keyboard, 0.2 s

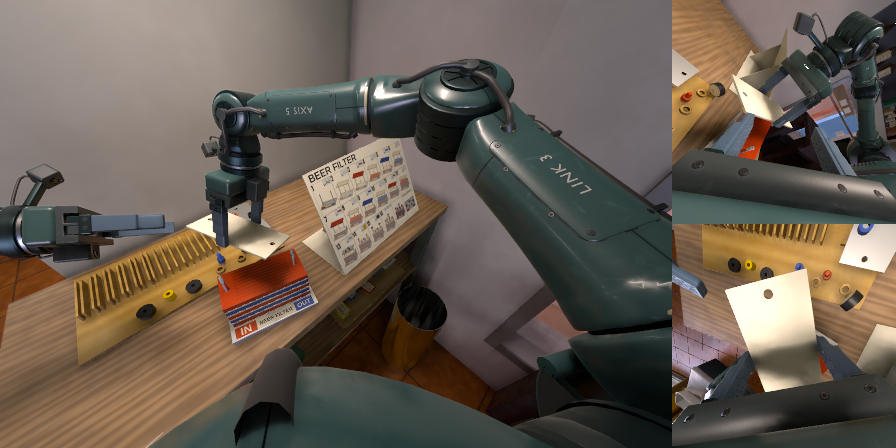R -189 304 325, -21 95 -21, 32 27 91, 87. L -284 245 269, 88 28 40, 47 -67 -57, 80. Base. Camera 503, 0 67 74, 100 0 0

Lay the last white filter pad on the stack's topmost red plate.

R> d4 f5 s6 i2 q7 l1 x8 L> a4 s3 i6 e5 j1 z30
